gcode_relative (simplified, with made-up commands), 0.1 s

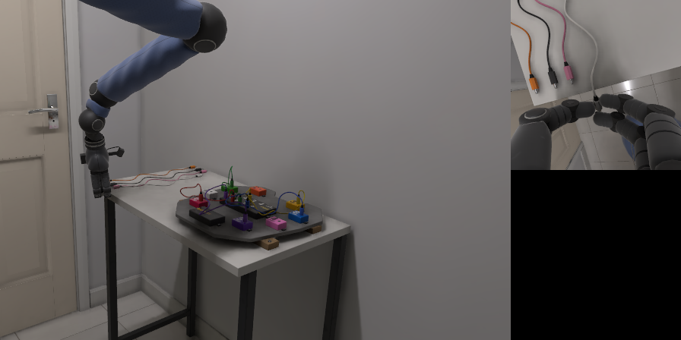R 651 -51 827, 25 11 -96, -65 -71 -25, 1, tips 0 -13 159, 15 15 160, -15 7 159. Base. Camera -453 -1096 1335, 88 39 -27, 42 -91 6

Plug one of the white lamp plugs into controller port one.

G91 G1 X-0.4 Y-0.2 Z-5.4 A-0.9 B-2.2 C0.1 S0.0
M100 (thumb) 0.0 1.6 -0.6
M100 (middle) 0.0 -0.8 -1.4
